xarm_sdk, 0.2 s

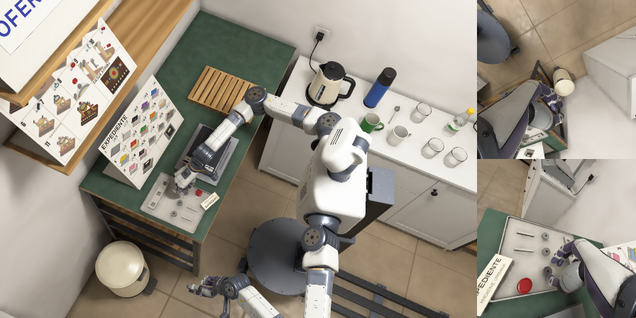R 587 -17 54, 0 0 -100, 67 74 0, 25, tips 16 28 123, 23 67 125, 6 68 124, -10 40 66, -21 39 59. L 463 403 159, 95 -3 -31, 31 1 95, 10, tips 15 -34 124, 24 -59 125, 7 -60 125, -10 -40 66, -21 -39 59. Camera 398 645 1703, -1 -46 -89, -98 -17 10
right.set_servo_cartesian([586.8, -17.4, 54.2, -179.8, 0.0, 137.7])
right.set_gripper_position(219)
right.move_thumb(15.6, 27.8, 123.3)
right.move_index(23.4, 67.1, 124.9)
right.move_middle(6.3, 68.2, 124.4)
right.move_ring(-9.7, 40.2, 65.5)
right.move_little(-21.4, 38.9, 58.9)
left.set_servo_cartesian([462.5, 402.9, 159.3, 107.9, 1.2, 88.8])
left.set_gripper_position(88)
left.move_thumb(15.2, -34.4, 124.4)
left.move_index(23.5, -59.1, 125.1)
left.move_middle(6.6, -59.6, 125.1)
left.move_ring(-10.0, -40.3, 65.6)
left.move_little(-21.2, -38.9, 59.3)

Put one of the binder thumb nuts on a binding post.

right.set_servo_cartesian([587.4, -15.6, 47.2, -179.7, 0.1, 137.3])
right.set_gripper_position(268)
right.move_thumb(15.2, 24.2, 123.8)
right.move_index(23.4, 69.4, 125.2)
right.move_middle(6.1, 70.0, 124.7)
right.move_ring(-9.7, 40.3, 66.6)
right.move_little(-21.1, 39.1, 60.0)
left.set_servo_cartesian([462.4, 402.7, 159.4, 107.9, 1.1, 88.7])
left.set_gripper_position(87)
left.move_index(23.5, -58.9, 125.1)
left.move_middle(6.5, -60.4, 125.2)
left.move_ring(-10.1, -40.2, 65.4)
left.move_little(-20.9, -38.9, 59.4)
